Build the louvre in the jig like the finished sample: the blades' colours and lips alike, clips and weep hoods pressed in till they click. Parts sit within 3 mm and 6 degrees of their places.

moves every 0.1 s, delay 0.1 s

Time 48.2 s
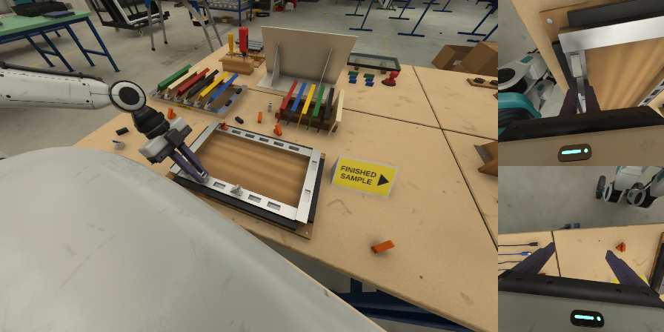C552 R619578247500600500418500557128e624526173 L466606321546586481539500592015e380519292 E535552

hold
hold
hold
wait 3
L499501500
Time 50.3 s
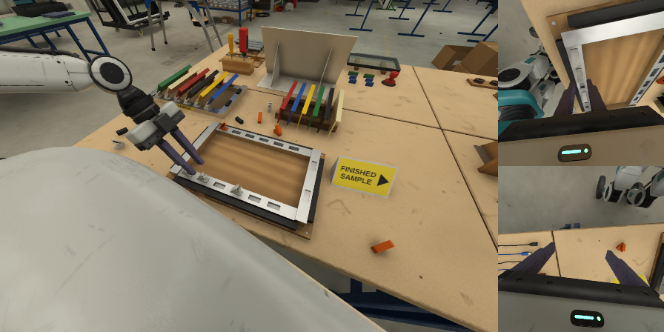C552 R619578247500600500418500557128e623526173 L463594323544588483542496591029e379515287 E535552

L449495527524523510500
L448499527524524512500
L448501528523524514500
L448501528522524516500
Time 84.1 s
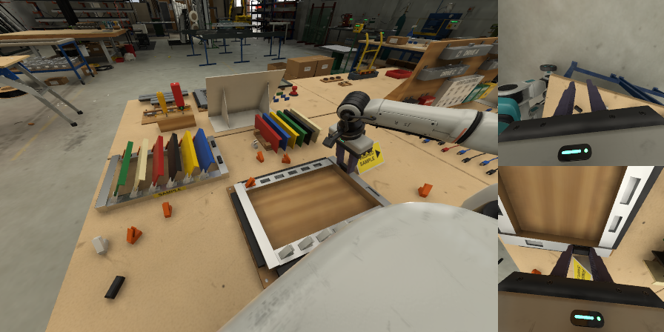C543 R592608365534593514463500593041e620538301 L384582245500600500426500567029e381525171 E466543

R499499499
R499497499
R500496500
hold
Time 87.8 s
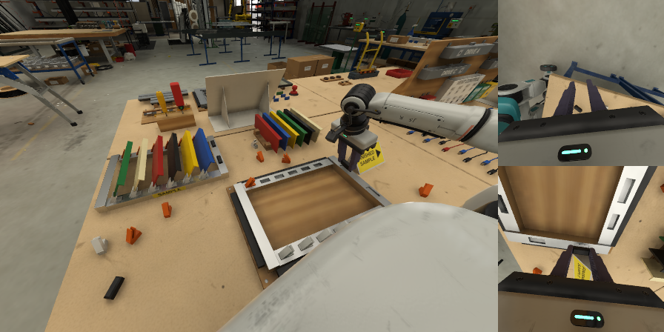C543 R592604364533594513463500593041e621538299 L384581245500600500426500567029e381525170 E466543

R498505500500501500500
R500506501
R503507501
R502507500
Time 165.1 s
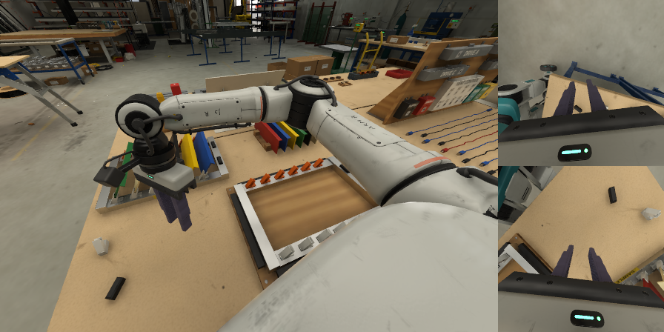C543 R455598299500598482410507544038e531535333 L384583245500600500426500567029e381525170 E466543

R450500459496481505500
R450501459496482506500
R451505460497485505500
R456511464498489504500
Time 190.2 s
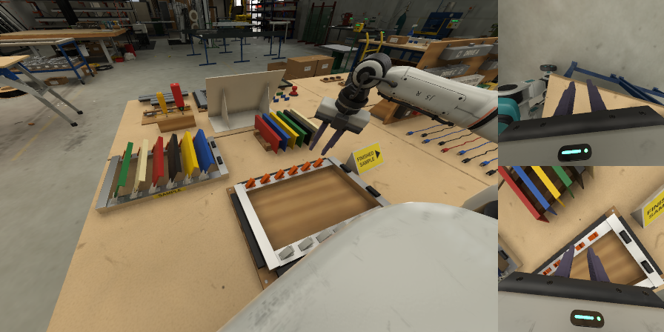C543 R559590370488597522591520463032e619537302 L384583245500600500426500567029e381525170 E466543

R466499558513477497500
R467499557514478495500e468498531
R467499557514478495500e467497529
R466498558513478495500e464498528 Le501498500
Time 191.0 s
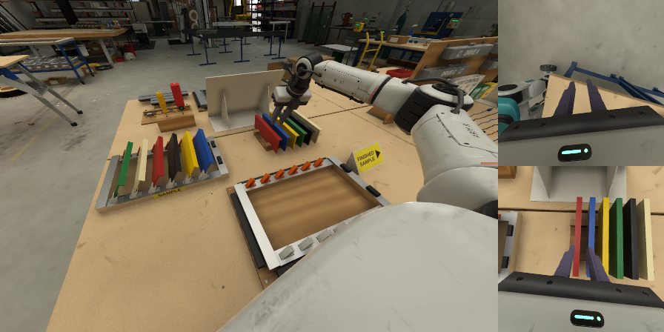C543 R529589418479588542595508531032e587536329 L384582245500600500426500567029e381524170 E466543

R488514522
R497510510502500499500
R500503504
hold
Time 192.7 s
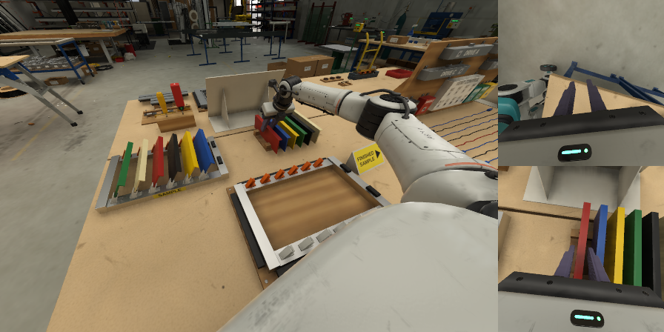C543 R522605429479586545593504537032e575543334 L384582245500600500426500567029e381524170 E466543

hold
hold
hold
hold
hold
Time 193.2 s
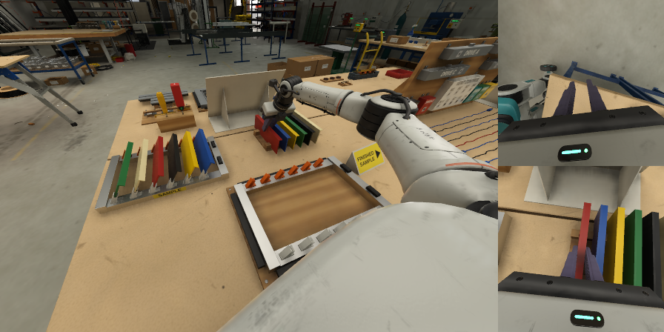C543 R522605429478586545593505537018e575543334 L384582245500600500426500567029e381524170 E466543

hold
R501488500
R501475500
R501467501
R502468498
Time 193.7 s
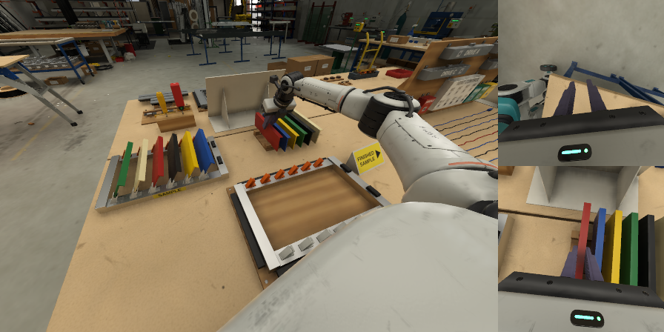C543 R522600429478586545593505537017e575541333 L384582245500600500426500567029e381524170 E466543

R507468486499500501500
R512470472499500503500
R518479456498500507500
R521491445496499509500
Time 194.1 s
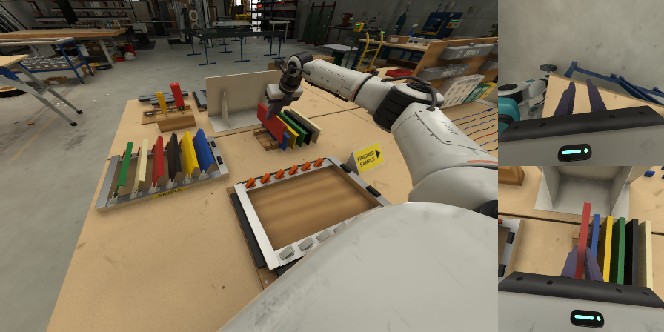C543 R525586423477586545593506536017e584536331 L384582245500600500426500567029e381524170 E466543

R523498441495499511500
R522500439494500511500
R522499439494500511500
R522499439494499511500
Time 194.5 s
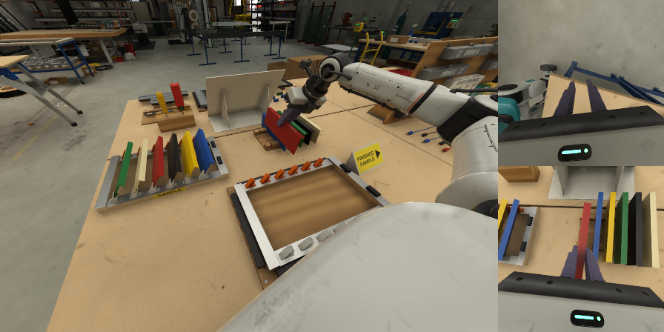C543 R535584398464584541591522536017e608537315 L384582245500600500426500567029e381524170 E466543

R522499439495499512500
R522500439495499511500e533501440 Le500499500
R522499439494500511500e527504437
R522499440494500511500e520507434 Le499504501
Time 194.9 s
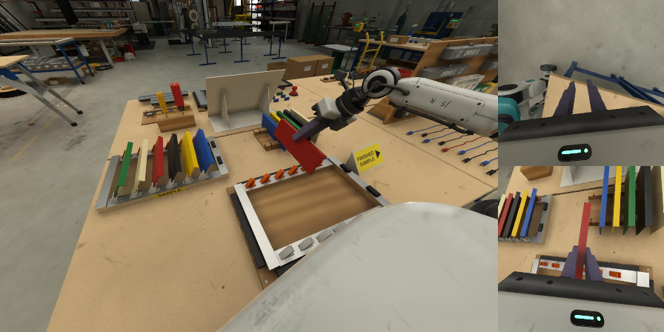C543 R545584372451579535586538534017e625537290 L384583245500600500426500567029e381524170 E466543

R522501439495499511500e513509432
R518503440495499511500e507512430
R509512449496499508500e501510443
R499520460498499504500e497506460
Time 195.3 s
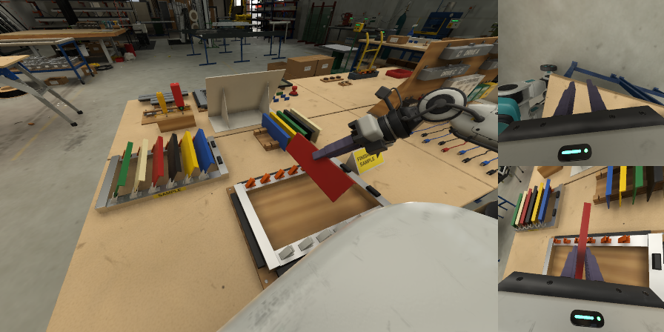C543 R555584346438573530578554531017e632540260 L384582245500600500426500567029e381525170 E466543

R492522476e498504478
R490518489499500501500
R493510496
hold
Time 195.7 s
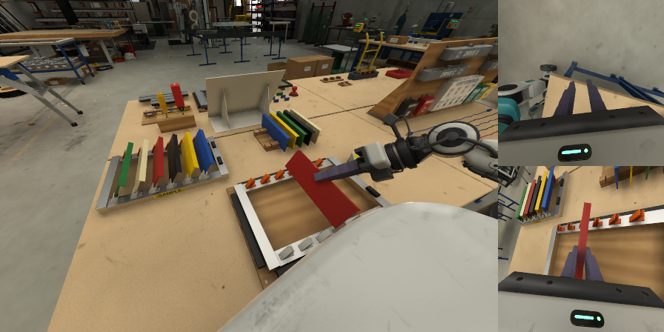C543 R552593335435571529576558530017e631543249 L384583245500600500426500567029e381525170 E466543

R500500499
hold
hold
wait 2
R499501500499499499500
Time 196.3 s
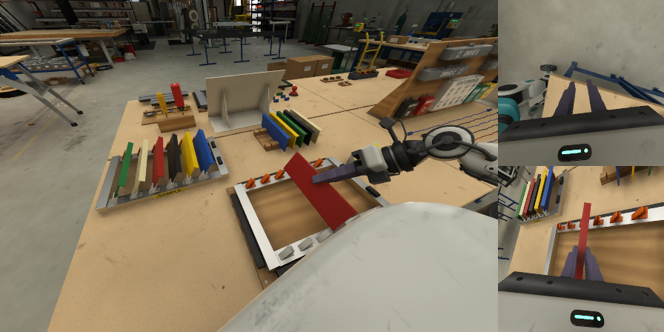C543 R552594334435571528576558530017e631543249 L384583245500600500426500567029e381525170 E466543

R498503500497498499500
R497505500
R496505498
R496505498
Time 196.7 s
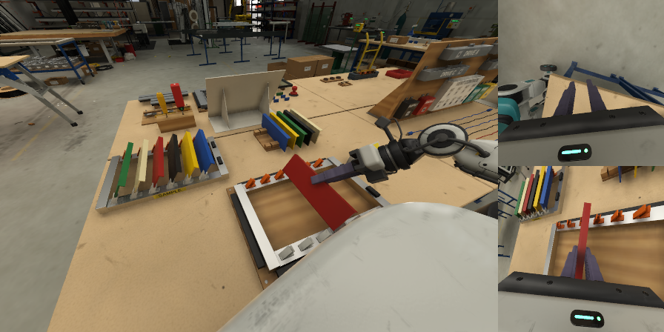C543 R551595334435572525576558530017e631542252 L384583245500600500426500567029e381525170 E466543

R497504499
R498503500
R498502501
R498503501501500500500
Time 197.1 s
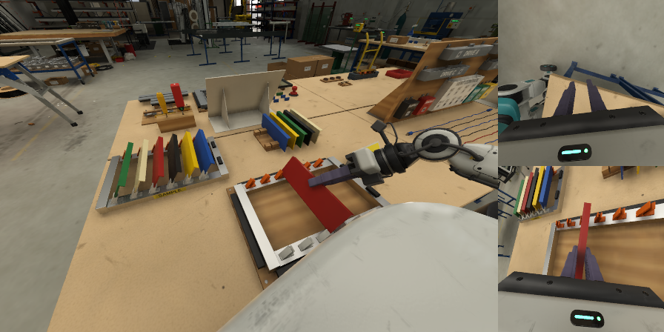C543 R549597334435572525576558530017e632542252 L384583245500600500426500567029e381525170 E466543

R497504499502501501500
R496506497502502501500
R496507497
R496507497501501500500
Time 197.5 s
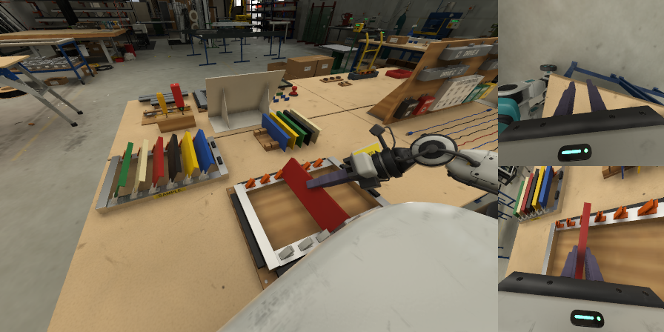C543 R548599333435571527576558530017e631542252 L384583245500600500426500567029e381525170 E466543

R496506497
hold
R499502499
R499501500
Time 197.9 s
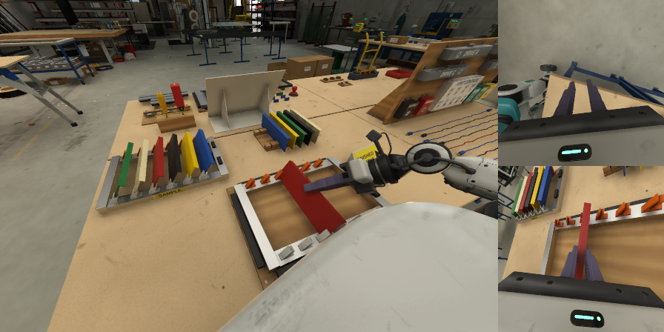C543 R547601332435571529576557530017e631541251 L384583245500600500426500567029e381525170 E466543

R499501500500500500500
hold
R499501500500500500514
hold
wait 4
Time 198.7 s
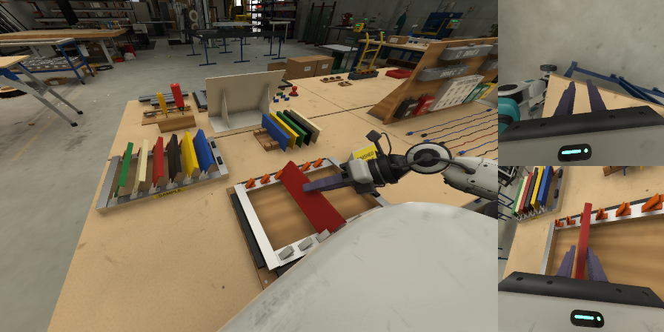C543 R547602332435571528576558530031e631541251 L384583245500600500426500567029e381525170 E466543

hold
hold
R507490503e499504496
R514480506e499505493
R516474512e500502500
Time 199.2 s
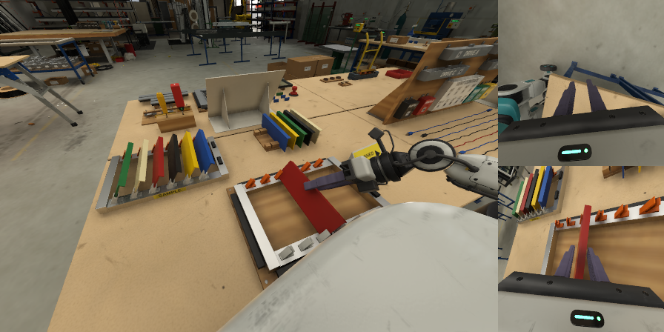C543 R549599333435571529576558530031e631542251 L384583245500600500426500567029e381525170 E466543

R515474522500500499500e502499512
R509480540502500495500e503495535
R502488555504500492500e501491554
R496496562504500491500e496489563
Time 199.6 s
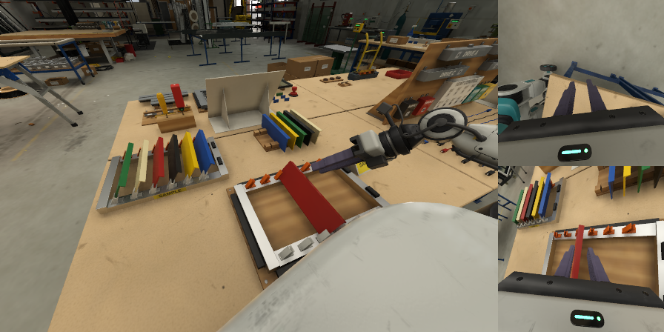C543 R554589346439573530579553532031e632542257 L384583245500600500426500567029e381526171 E466543

R493500563505501490500e490492562
R492501563506501489500e484495560
R492501564506501489500e479497559
R493502564505501489500
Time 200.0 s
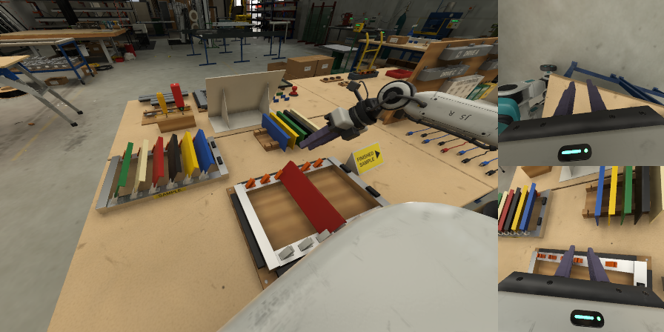C543 R551588374450579535585539535031e628538285 L384583245500600500426500567029e381526170 E466543

R493503564505501489500
R493502564505501489500
R493501563505501488500
R493502563505501488500
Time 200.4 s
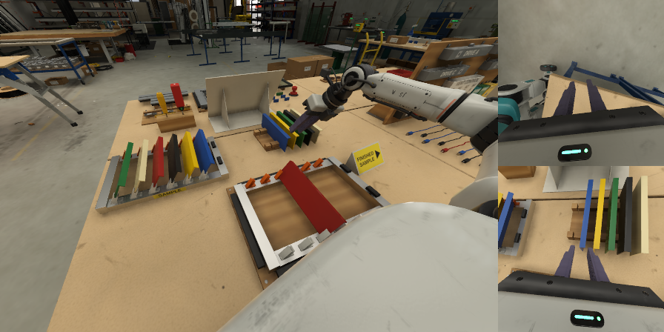C543 R547589401463584540590523536031e614537308 L384583245500600500426500567029e381525170 E466543

R493502563504500488500
R494503556504500490500
R495503549503501493500
R497507540503501495500
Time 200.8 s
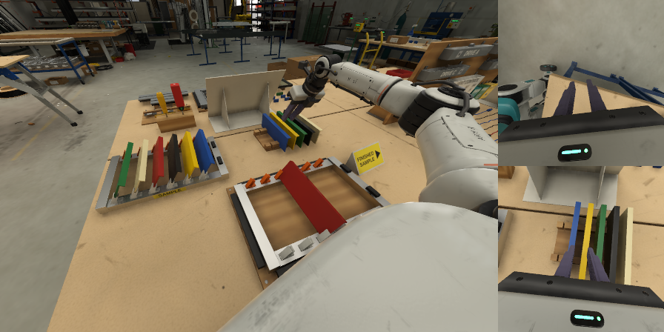C543 R544589426475587543592508537031e592537327 L384583245500600500426500567029e381525170 E466543

R497513528
R499514516
R500508507
R501502502501500499500
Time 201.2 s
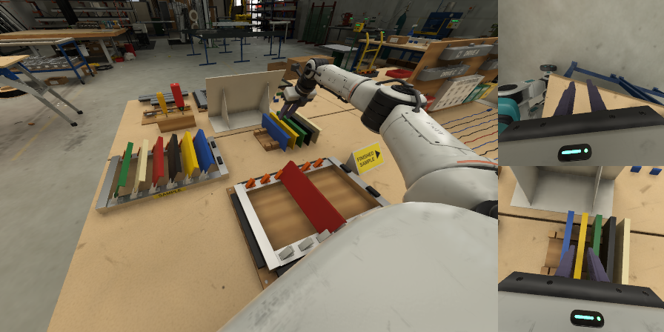C543 R542594437478587545593505537031e576538333 L384583245500600500426500567029e381525170 E466543

hold
hold
hold
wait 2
R507494489496500498500
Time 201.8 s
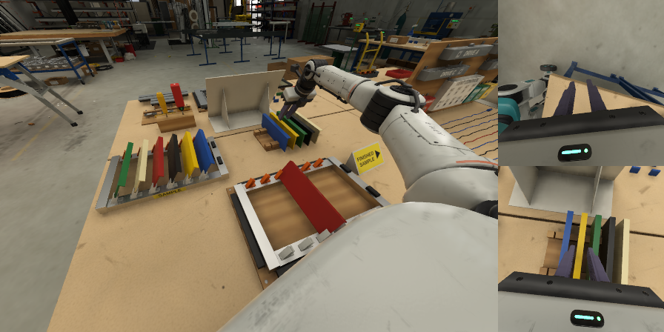C543 R542594437478587545593504537031e576538334 L384583245500600500426500567029e381525170 E466543

R515489476491500496500
R524492463486500495500
R527501457483499494500e514491494
R521509466487499495500e513496494
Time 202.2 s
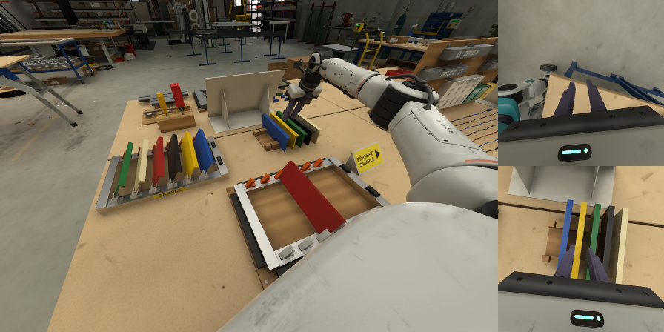C543 R548591428483592535593504536031e580536332 L384583245500600500426500567029e381525170 E466543

R511513480493500498500e510502496
R504510491e505502498
hold
hold
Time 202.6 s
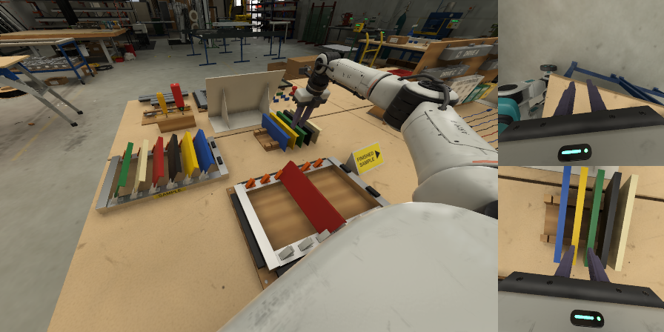C543 R554595417487596523593504536031e585535330 L384583245500600500426500567029e381525170 E466543

R500500500
hold
hold
hold
R501512497
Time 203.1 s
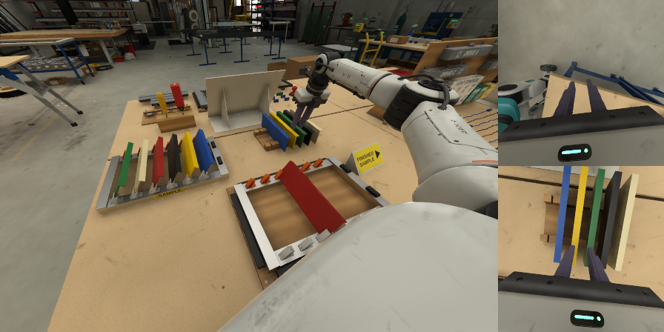C543 R555595417487596523593504536031e585535330 L384583245500600500426500567029e381525170 E466543

R502524494500499499500
R502527495
R501529497499500499469
R500529501
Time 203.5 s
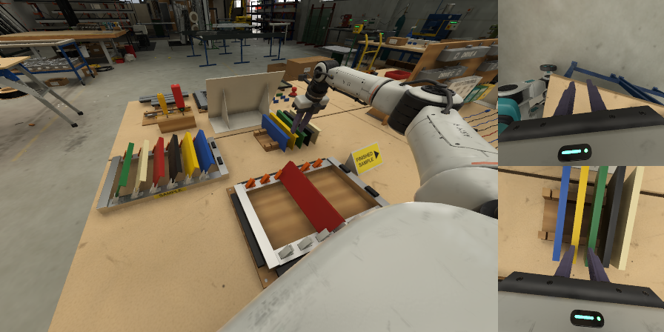C542 R555600417487596524593503537031e588537331 L384583245500600501426500567029e381526172 E466543

hold
R499528505 L500500505
hold
hold
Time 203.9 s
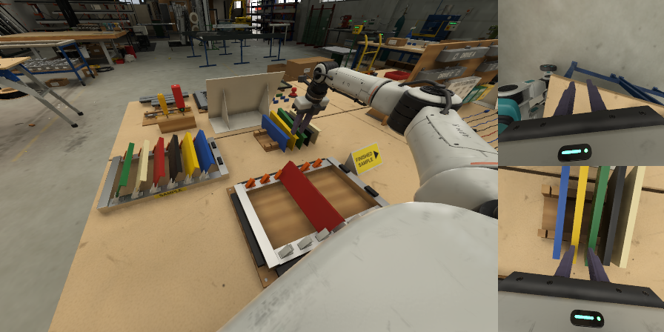C542 R555600416488597523593503536031e588537331 L384583245500600501426500567029e381526172 E466543

hold
R501527507 L501500506
hold
hold
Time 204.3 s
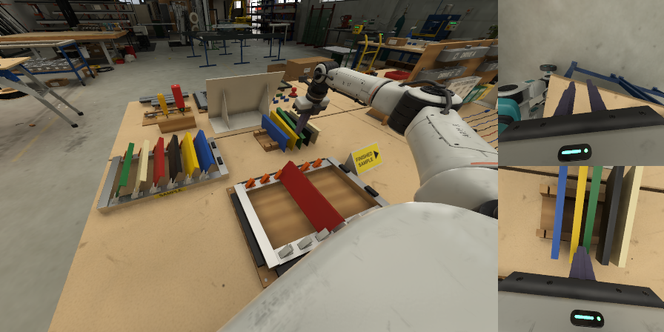C542 R556600416489597523593502536000e588537331 L384583245500600501426500567029e381526172 E466543

R495526505
R495526505499498502532 L500500505
hold
hold
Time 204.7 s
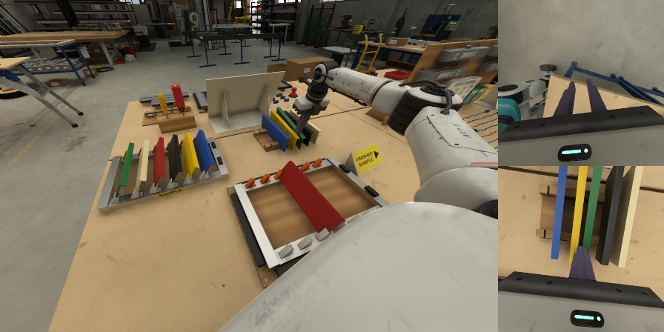C542 R556600416489597523593502536000e588537331 L384583245500600501426500567029e381526172 E466543

hold
hold
hold
R493523505
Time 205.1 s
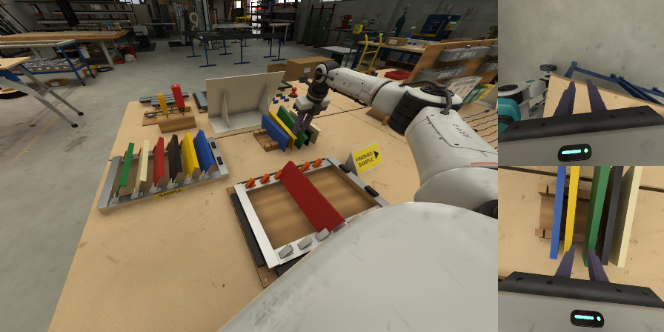C542 R557601416489597523593502536030e587538331 L384583245500600501426500567029e381526172 E466543

R494513505
R494501505
R494491505
R494482505
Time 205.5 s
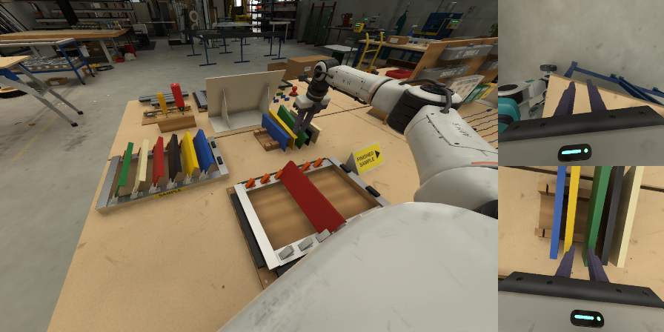C543 R557600415490597521593502536032e587537329 L384583245500600500426500567029e381525170 E466543

R495484501
R499494500501500501500
hold
hold
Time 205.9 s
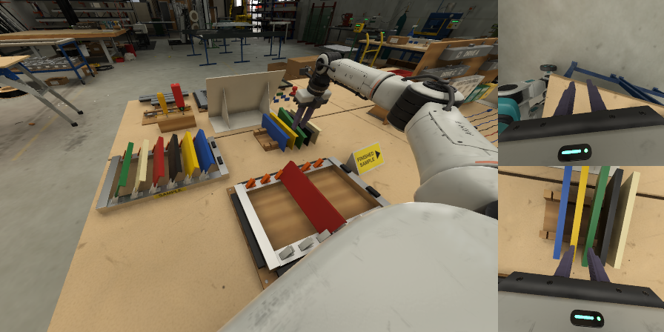C543 R555595416488597522593503537032e587535330 L384583245500600500426500567029e381525170 E466543

hold
hold
R493492512504500502497
R484485526509501504500
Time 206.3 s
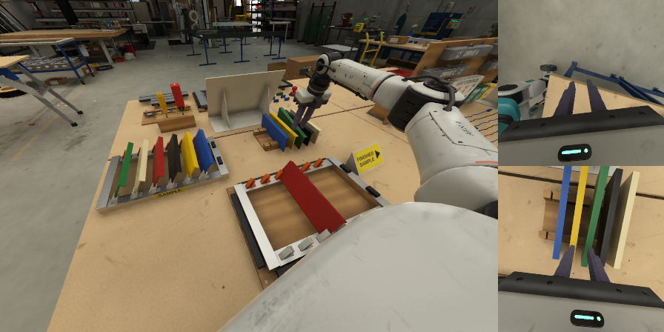C543 R555595417487596523593504537032e587535329 L384583245500600500426500567029e381525170 E466543

R474488540514502506500
R469497547517502507500
R476507537513501505500
R486513522507501502500
